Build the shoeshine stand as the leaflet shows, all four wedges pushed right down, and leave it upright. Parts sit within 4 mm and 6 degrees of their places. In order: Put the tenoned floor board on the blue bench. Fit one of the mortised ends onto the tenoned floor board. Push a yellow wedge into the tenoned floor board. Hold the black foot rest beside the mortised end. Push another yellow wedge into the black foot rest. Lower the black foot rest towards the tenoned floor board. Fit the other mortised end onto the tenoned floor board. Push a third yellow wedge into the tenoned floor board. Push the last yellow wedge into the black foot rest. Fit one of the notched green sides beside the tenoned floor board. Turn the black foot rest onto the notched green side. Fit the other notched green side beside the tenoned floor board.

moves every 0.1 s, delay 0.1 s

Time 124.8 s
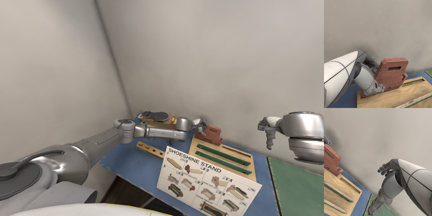C545 R630618320523597490540500592104t509490633i525612635m506612635r488613632e654524240 L583667358564571471459500409038t514476634i525422636m507422635r489421632e457613323

L509510495
L508509495
L507507495
L503504497
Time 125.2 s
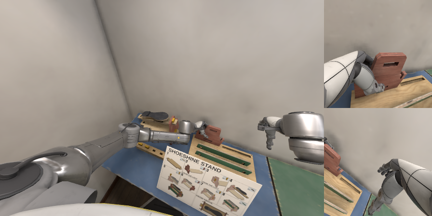C545 R630618320523597490540500592104t509490633i525612635m506612635r488613632e654524240 L587672356565571471459499409039t514477634i525422635m507422635r489421632e462616319

hold
hold
hold
hold
hold
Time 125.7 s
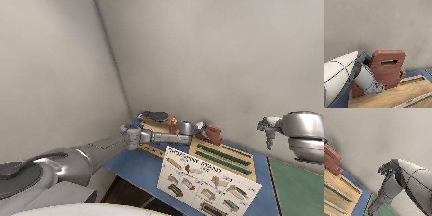C545 R630618320523597490540500592104t509490633i525612635m506612635r488613632e654524240 L588673356565571471460500409039t514477634i525422635m507422635r489421632e464617318

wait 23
Rt501504501i500495501m500498500r500498500 Lt500498500i500502500m500501500r500503500
Rt501507501i500492501m500495500r500495500 Lt501495500i500505500m500505500r500506500
Rt502510501m500492500r500492500 Li500505500
Rt501504500i500495500m500490500r500490500 Lt501496500i500505500m500505500r500506500
Rt500503500i500496500m500495500r500496500 Lt501496500i500505500m500505500r500506500
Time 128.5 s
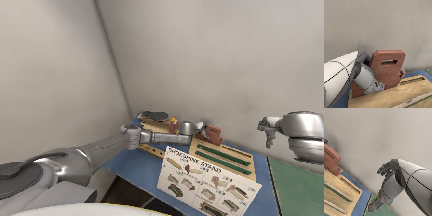C545 R630618320523597490540500592093t510497634i525605636m506607635r488608632e654524240 L588673356565571471460500409031t515473634i525426636m507426635r489426632e464617318

Rt500503500i500496500m500496500r500496500 Li500505500m500505500r500506500
Lt501496500i500505500m500505500r500506500
Rt500503500 Lt501496500i500505500m500505500r500506500
Rt500499500 Lt501496500i500506500m500505500r500506500
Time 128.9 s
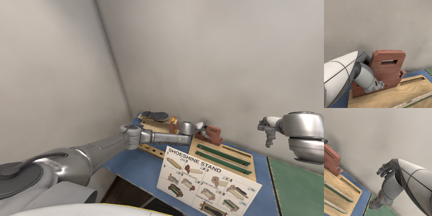C545 R630618320523597490540500592083t510501634i525600636m506601635r489601631e654524240 L588673356565571471460500409022t515469634i525432636m507432635r489433632e464617318

Rt499500500r500499500 Lt501496500i500506500m500505500r500506499
Rt500507500i500496500m500497500 Lt500499500i500506500m500505500r500506499
Rt500514500i500492500m500495500 Lt500501500i500506500m500505500r500501499
Rt500498500i500501500m501500500 Li500501500m500505500
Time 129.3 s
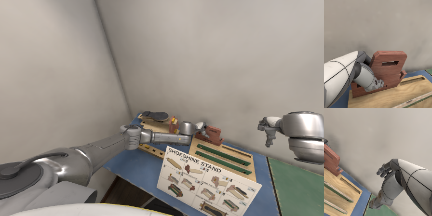C545 R630618320523597490540500592080t511503634i525599636m506600635r489600631e654524240 L588673356565571471460500409013t516467635i525438636m507438635r489439632e464617318

Rt499494499 Lt501494499i500503499m500500499r500501499
Ri500505500m500503500 Lt502485496i499506497m500501498
Lt502478494i498510496m500503498
Lt502478493i498511496m499506498r500503499
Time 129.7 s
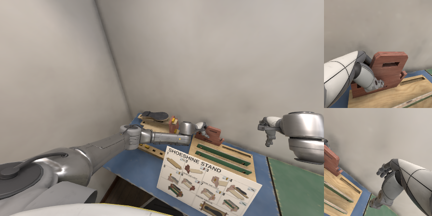C545 R630618320523597490540500592081t511503634i525600636m507599635r489600631e654524240 L588673356565571471460500409012t516467634i525440636m507439635r489439631e464617318

Lt502479493i498512495
Lt502480493m499506497
Lt502480493m500506497
Lt502480493
Lt502479493
Lt502479493
Lt502479493
Lt502479493
Lt502479493
Lt502479493
Lt502479493
L499497499t502479493
L499489499t502479493
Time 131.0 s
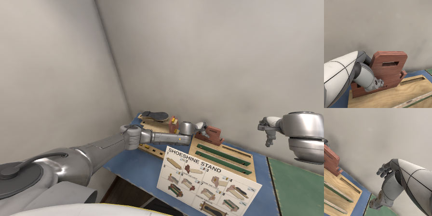C545 R630618320523597490540500592082t511502633i525600636m506600635r489600631e654524240 L588673356565571471460500409010t516466634i525440635m507439635r489439631e464617318

L498479499t502479493
L492470501499498500500t502479493e489485516
L485464505499496500500t502479493r500504499e482483518
L476460509498493500500t501479493e475484517
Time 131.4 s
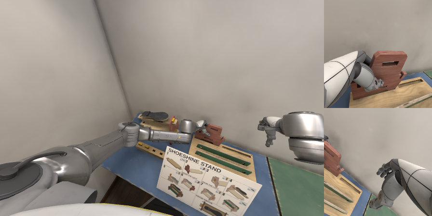C545 R630618320523597490540500592082t511502633i525600636m506600635r489600631e654524240 L587666356565571472461499408010t516466634i525440636m506439635r489439631e460614322

L469457511497491500500t501479493e470484516
L466457512497491500500t501479493e469482515
R497499500 L465457513497491500500t501479494e470480514
R490501505 L465457513497490500500t501479494e471480513
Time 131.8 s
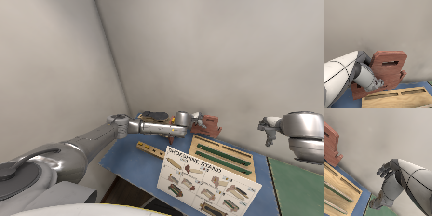C545 R630618320523597490540500592082t511502633i525600636m506600635r489600631e655524240 L575649361568570478473496404010t516466634i525440636m506439635r489440631e447608328

R480504511500500501500 L465458513497490500500t501479493e473480511
R467506519500500502500 L463459514497490500500t501479493m500505498e472479510
R458508524499500502500 L460462514498490501500t501479493e472479508
R454509526499500502500 L457466514497489500500t501479493r500504498e470480505
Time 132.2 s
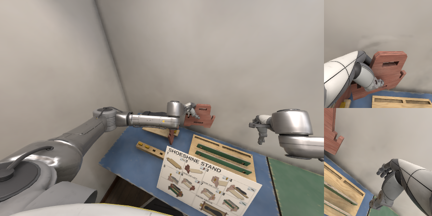C545 R622620326521597490540501592082t511502633i525600636m506600635r489600631e653524250 L560631367570570486488492401010t516466635i525440636m507439635r489440631e434600333

R453509527500500503500 L455468513497489500500t501479493e469481502
R453509525500500502500 L453471512497489500500t501479493e467483499
R453508524500500501500 L451474511498488500500t501479493r500503499e466484496
R452508523 L449479511498488499500t501479493e465486493
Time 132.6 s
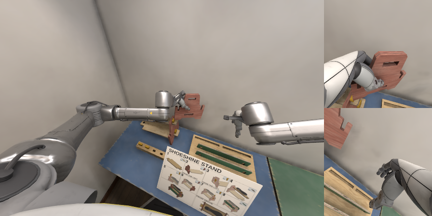C545 R602624337518598488540504591082t511502633i525600636m506600635r489600631e644527273 L542618373572570495504488401010t516466635i525440636m507440635r489440631e420592332

R450508523500500500500 L448483512498488499500t501479493e464487490
R450507522500500499500 L447488512498489499500t501479493e464489487
R450507522500500498500 L446490511498489499500t501479493e464488485
R450507520500500497500 L446495510498488499500t501479493e465489483
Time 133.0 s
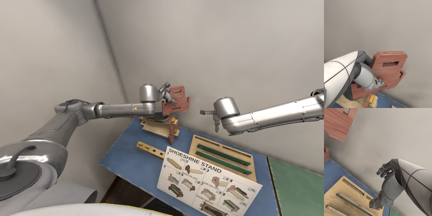C545 R582628348518597487541504591082t511502633i525600636m506600635r489600631e629531294 L520611379572569506522486403010t516466635i525440636m507439635r489440631e404587328

R449506519501500496500 L446498510498487499500t501479493
R449506519501500496500 L447503511498487499500t501479493
R451507519501500496500 L448507511498487499500t501479493e473495479
R451508519501500497500 L451512512498487498500t501479493e476497479
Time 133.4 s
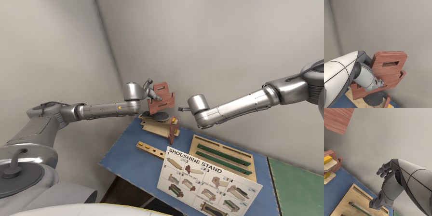C545 R560632357524596487541502591082t511502633i525600636m506600635r489600631e609536311 L497611384571568517539482410010t516466635i525440636m507439635r489440631e390584319

R451508519501500498500 L452516513498486498500t501479493e480500480
R452508519 L454521513498486499500t501479493e485505482
R452508519502499500500 L457525512497486499500t501479493e490508484
R453509519502499501500 L461529513497486498500t501479493r500504498e494512486
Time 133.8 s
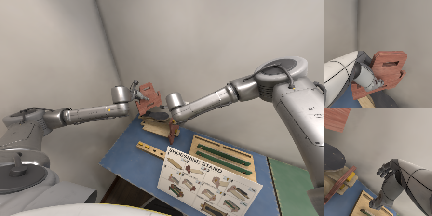C545 R539635366527595487542500591082t511502633i525600636m506600635r489600631e587542320 L476618391569567529556478420010t516466635i525440636m507439635r489440631e380583309

R454510519503500502500 L464533513498486499500t501479493e498515489
R455511519503500504500 L466537513498486499500t501479493e502518491
R456510519503500505500 L468537514498486499500t501479493r500503499e505520492
R459510519503500505500 L469538514498486499500t501479493e507521494
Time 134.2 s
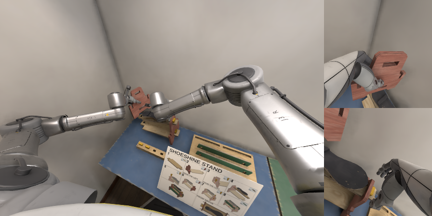C545 R515641376524596489542500591082t511502633i525600636m506600635r489600631e563552323 L457635399562567541572472436010t516466635i525440636m507439635r489440631e379591302

R462510518503499505500 L470539513498486498500t501479493e511528492
R463510517503499506500 L470539513498486498500t501479493e515533491
R464509516504500506500e465528491 L472540512498487499500t501479493e520536491
R470508513503500505500e470531490 L480541508499490500500t501479493e523537491
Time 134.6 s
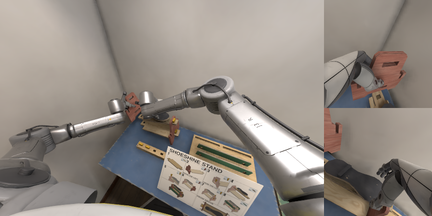C545 R500645383518598491542500591082t511502633i525600636m506600635r489600631e551559322 L445651405556567549581468451010t516466635i525440636m507439635r489440631e382600299

R478506510503499504500 L490541504500493500500t501479493e523531494
R490503505 L498535500t501479493
L503525498t501479493e517519496
L504513497t501479493
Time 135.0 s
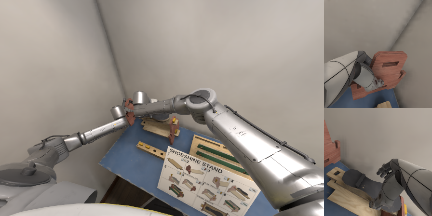C545 R489649388513599494542500591082t511502633i525600636m506600635r489600631e542567318 L438669408551567554585467460010t516466635i525440636m507439635r489440631e390612296

Lt501479493
Lt501479493
Lt501479493
Lt501479493
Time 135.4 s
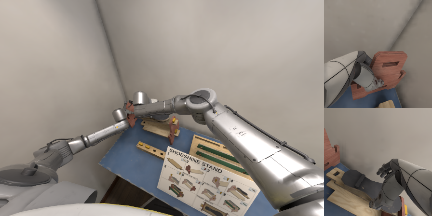C545 R489649389513599495541500591082t511502633i525600636m506600635r489600631e542567319 L439672408551567554586468460010t516466635i525440636m507439635r489440631e392615294

Lt501479493
L502497499t501479493
L503496498t501479493
Lt501479493
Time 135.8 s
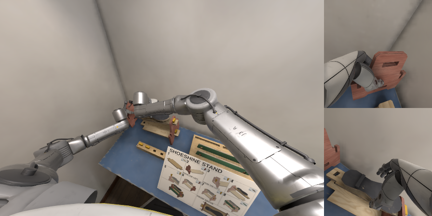C545 R489649389513599495541500591082t511502633i525600636m506600635r489600631e542567319 L439672408551567554586468460010t516466635i525440636m507439635r489440631e392616295

Lt501479493
Lt501479493
Lt501479493
Lt501479493
R501500498 Lt501479493
R502506498 Lt501479493i498511496
R503513498500501500500 Lt501479493
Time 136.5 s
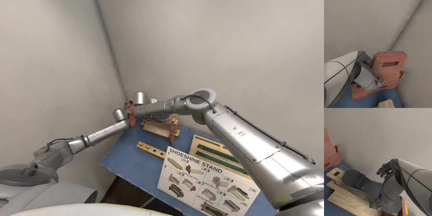C545 R489649389513599495541500591082t511502633i525600636m506600635r489600631e542567318 L439672408551567554586468460010t516466635i525440636m507439635r489440631e392616295

R504520497 Lt500479493
R504524497 Lt500479493
R504526496 Lt500479493r500504498
R505524496 Lt500479493
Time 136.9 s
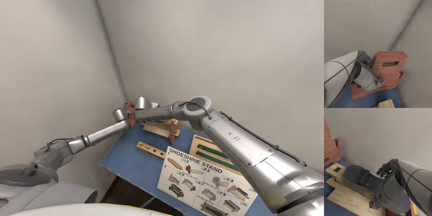C545 R490659388513599494542500591082t511502633i525600636m506600635r489600631e540574316 L439672408551567554586468460010t516466635i525440636m507439635r489440631e392616294

R504519497 Lt500479493
R503513497 Lt500479493r500503499
R502506497 Lt500479493
Lt500479492i498512495
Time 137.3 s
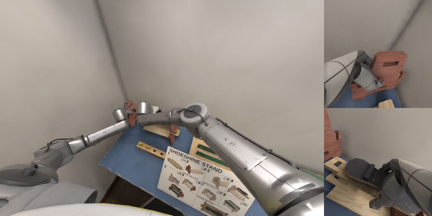C545 R491667388513599494542500591082t511502633i525600636m506600635r489600631e538580314 L439672408551567554586468460010t516466635i525440636m507439635r489440631e392616295

Lt500479493
R502498498 Lt500479493
Lt500479493
Lt500479493
Rt501504500i500499500m500498500r500498500 Lt500479493
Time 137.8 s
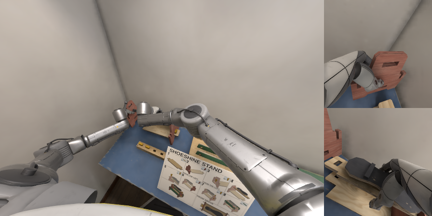C545 R491667388513599494542500591082t511502633i525600636m506600635r489600631e538581314 L439672408551567554586468460010t516466634i525440636m507439635r489440631e392616295

Rt501507501i500496500m500494500r500495500 Lt500479493
Rt502510501i500492500m500491500r500492500 Lt500479493
Rt502511500i500490500m500490500r500490500 Lt500479493
Rt502510500i500489500m500489500r500489500 Lt500479493
Rt501509500i500489500m500489500r500489500 Lt500479493
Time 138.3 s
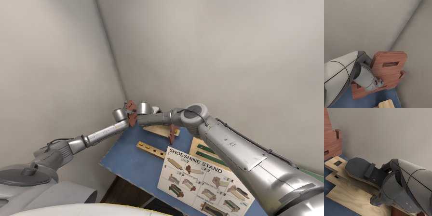C545 R491667388513599494542500591063t512512634i525592636m506591635r489592631e538581314 L439672408551567554586468460010t516466634i525440636m507439635r489440631e392616295

Rt500497500i500490500m500495500r500495500 Lt500479493
Rt500500499i500499500m500500499r500499500 Lt500479493
Rt501515498i499495499m500498499r500498499 Lt500479493
Rt502528496i499490498m500495499r500497499 Lt500479493
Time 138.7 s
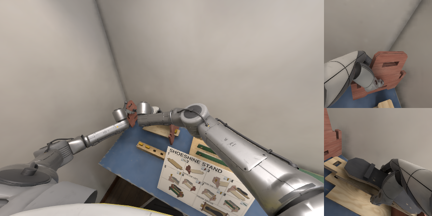C545 R491667388513599494542500591056t512512634i525584636m506585635r489585632e538581314 L439672408551567554586468460010t516466634i525440636m507439635r489440631e392616294

Rt503533493i499484497m500491498r500496499 Lt500479493
Rt502531493 Lt500479493
Rt503532492i499481496m500488497 Lt500479493
Rt503532493m500488498 Lt500479493
Rt503532493 Lt500479493
Rt503533493 Lt500479493
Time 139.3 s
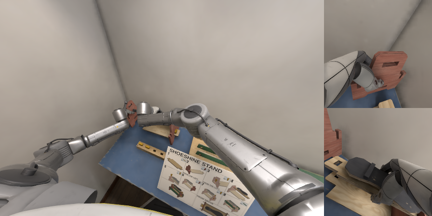C545 R491667388513599494542500591052t513516634i525584635m507585635r489585631e538581314 L439672408551567554586468460010t516466634i525440636m507439635r489440631e392616295

Rt503533493 Lt500479493
Rt503532493 Lt500479493
Rt503532493 Lt500479493
Rt503532493i498483497m500489498 Lt500479493
Rt503532493 Lt500479493
Rt503532493 Lt500479493
Rt503532493 Lt500479493
R503495498501500502500t503532493 Lt500479493
R504492497502500504500t503532493 Lt500479493
R505490497503500506500t503532493 Lt500479493
R505489497503500506500t503532493 Lt500479493
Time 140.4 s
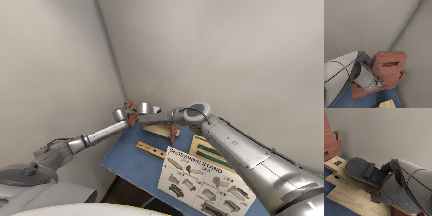C545 R492666387510599496542500591052t513516634i525584635m507585636r489585631e542580315 L440672408551567554586467460010t516466634i525440636m507439635r489440631e393616294

R506489497503500506500t503531493 Lt500479493
R506488496503500506500t503531493 Lt500479493
R506488496503500507500t502531493i499483497 Lt500479493
R505488496502500507500t502531493 Lt500479493
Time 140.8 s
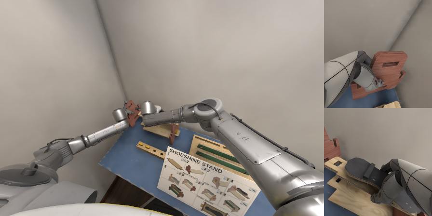C545 R493662387501600500542499591052t513516634i524584635m507585636r489585631e552577318 L439672408551567554586468460010t516466634i525440636m507439635r489440631e392615294

R506489496502500506500t502531493 Lt500479493
R507490495503500506500t502531493 L501498498t500479493
R508490495503500506500t502531493 L504499497500500499500t500479493
R508489495502500506500t502531493 L508499495t500479493
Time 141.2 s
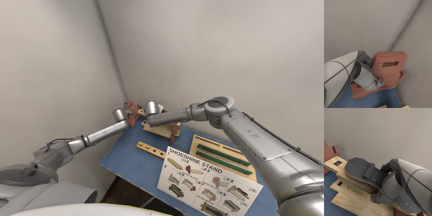C545 R495658386491599505542499591052t513516634i525584635m507585636r489585631e564575319 L439672407551567554586467460010t516466634i525440636m507439635r489440631e392616294

R509489495502500507500t502531493m499489497 L510499494500501499500t500479493
R511489494503500507500t502531493 L510500494t500479493
R512489493503500506500t502531493 L510500494501501499500t500479493
R512490493503500506500t502531493 L511500493501501498500t500479493
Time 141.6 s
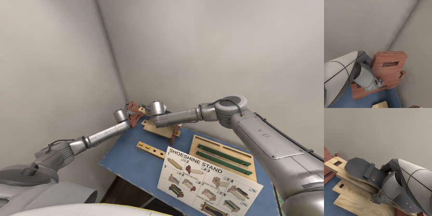C545 R498654384482598509542500591052t513516634i525584635m506585635r489585631e572574319 L443673406552566554585466459010t516466634i525440636m507439635r489440631e393617294

R511491493503500506500t502532493e519499498 L511500493t500479493
R510492494502500505500t502532493 L510500493500501499500t500479493e508508498
R506494496t502532493 L509500494500501499500t500479493e509510496
Rt502532493 L508500495500501498500t500479493e509509496
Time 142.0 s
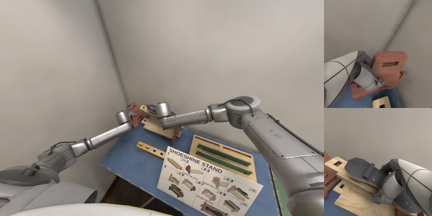C545 R502651382474596512542500591052t513516634i525584635m506584635r489585631e582574318 L447674404555565553583464458010t516466634i525440636m507439635r489440631e395621291

Rt502532493 Lt500479493r501504498
Rt502532493 Lt500479493
Rt502532493 Lt500479493
Rt502532493 Lt500479493r500503499
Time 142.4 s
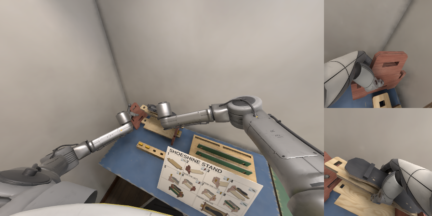C545 R502651382474596512542500591052t513516634i525584635m506585635r489585631e582574318 L449674403556564553583463457010t516466634i525440636m507439635r490440631e397622290

Rt502532493 Lt500479493
Rt502532493 Lt500479493
Rt502532493 Lt500479493
Rt502532493 L500498497t500479493
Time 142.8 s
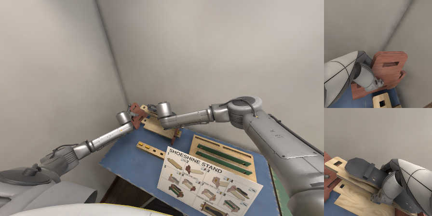C545 R502651382474596512542500591052t513516634i525584635m506585635r489585631e582574318 L449674403556564553583463457010t516466634i525440636m507439635r490440631e397622290

Rt502532493 Lt500479493
Rt502532493 Lt500479493
Rt502532493 Lt500479493
Rt502532493 Lt500479493
Rt502532493 Lt500479493
Rt502532493 Lt500479493
R502496498t502532493 L504498497t500479493
R503495497501500501500t502532493 L507499496501499500500t500479493
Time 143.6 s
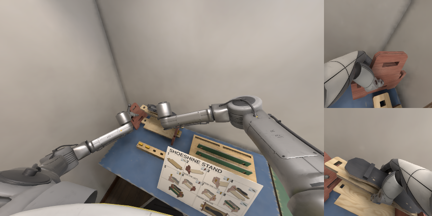C545 R502651382474596512542500591052t513516634i525584635m506585635r489585631e582574318 L449674403556564553583463457010t516466634i525440636m507439635r490440631e396622290

R504495497501500502500t502532493 L509499495t500479493
R505495497501500502500t502532493 L509499495t500478493
Rt502532493 L506501496t500478492
Rt502532493 L503505497t500479492
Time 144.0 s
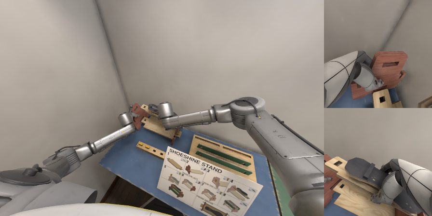C545 R503650382472595513542500591052t513516634i525584635m506584635r489585631e584574317 L452675401555564553583463458010t516466634i525440636m507439635r490440631e398624289

R501497498t502532493 L501504498t500479492
R501497498t502532493 Lt500479493
Rt502532493 Lt500479493
Rt501532493 Lt500479493
Rt501532493 Lt500479493
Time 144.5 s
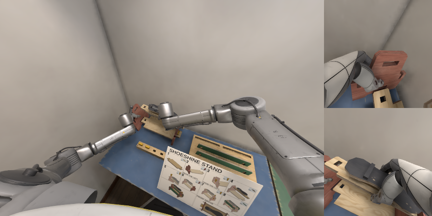C545 R503650382472595513542500591052t513516634i525584635m506584635r489585631e584574317 L452676401555564554583463458010t516466634i526440636m507440635r490440631e399625289

Rt501532493 Lt500479493
Rt501532493 Lt500479493
Rt501532493 Lt500479493
Rt501532493 L503500497500500502500t501479493
Rt501532493 L504499497501500503500t501479493
R500497498t501532493 L505499496502500503500t501479493
Rt501532493 L505499496502500503500t501479493
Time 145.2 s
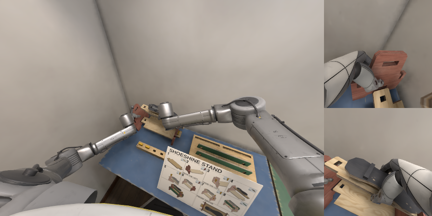C545 R503650382472595513542500591052t513516634i525584635m506584635r489585631e584574317 L453676401554565554584466458010t516466634i526440636m507440635r490440631e400625289

Rt501532492 L506499496502500505500t501479493
R501497499t501532492 L506499496502500505500t501479493e506501504
Rt501532492 L506499496502500504500t501479493e505501504
Rt501532492 L504499496502500504500t501479493
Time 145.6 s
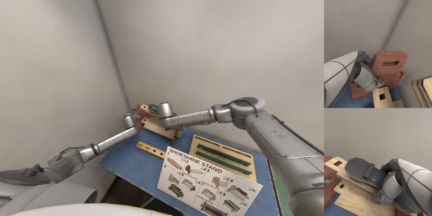C545 R503650382472595513542500591052t513516634i525584635m506584635r489585631e584574317 L455675400549566556586473457010t516466634i526440636m507440635r490440631e401626289

Rt501532493 L503500497t501479493
Rt501531493 Lt501479493
R500498499500500499500t501531493 L502500498t501479493
R499499499t501531493 Lt501479493
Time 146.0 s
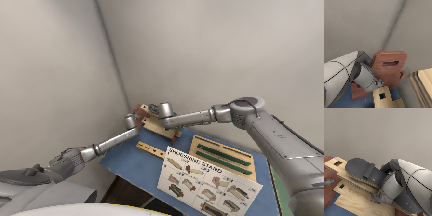C545 R503650382472595513542500591052t513516634i525584635m506584635r489585631e584574318 L455675400547567557587476457010t516466634i526440636m507440635r490440631e402626290

R499499499500501499500t501530493 Lt501479493
R499499500500501499500t500530493 Lt501479493
R499499500499500499500t500530493i499484497 L502500498501500501500t501479493
R498499499499500499500t500530493r500497500 Lt501479493
